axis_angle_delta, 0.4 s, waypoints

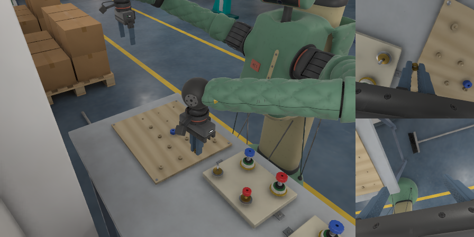R 645 -368 1091, 0 0 -100, 0 -100 0, 110. L 685 244 912, 0 0 -100, 17 -98 0, 13. Camera 1048 765 1497, -40 -70 -59, -86 52 -3

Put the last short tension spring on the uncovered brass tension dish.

right position: 0.0 0.1 0.0
left position: -3.4 6.9 -0.1; rotation: 0.01 0.00 -1.00 9.7; gripper: 1.0
